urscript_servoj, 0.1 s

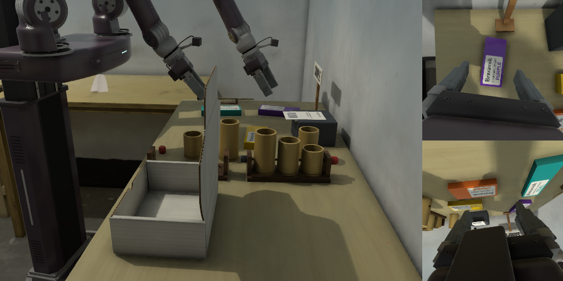R joints -49 0 85 68 78 -22 131, 403 81 920, 60 14 -79, -25 97 -3, 94. L joints 12 46 26 80 113 8 50, 603 277 893, 53 -2 -85, -10 -99 -4, 94. Torso joints 758. Base. Camera 710 -1103 1232, -21 91 -37, 97 23 0
servoj([-0.8533, -0.0034, 1.4756, 1.1901, 1.3564, -0.3806, 2.2808]) # right
rq_move(0) # right
servoj([0.2122, 0.8087, 0.4475, 1.3978, 1.9770, 0.1410, 0.8781]) # left
rq_move(0) # left
set_torso([0.758])
set_base([0.000, 0.000, 0.0000])

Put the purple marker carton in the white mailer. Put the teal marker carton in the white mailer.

servoj([-0.9926, 0.1635, 1.3425, 1.1676, 1.4713, -0.4376, 2.2913]) # right
servoj([0.2123, 0.7945, 0.4829, 1.3705, 1.9452, 0.1386, 0.9111]) # left
set_torso([0.759])
set_base([0.000, 0.000, -0.0002])
